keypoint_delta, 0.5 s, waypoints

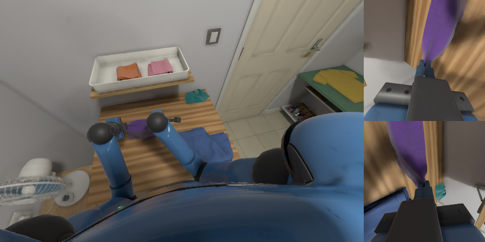R -125 550 372, -15 79 59, -21 -61 76, 5. L -310 547 325, -16 79 60, 21 62 -76, 4. Base. Camera 1543, 0 84 55, 100 0 0

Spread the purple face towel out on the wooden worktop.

R500456500498496504500502497 L500456501498497503500502496 B500500500
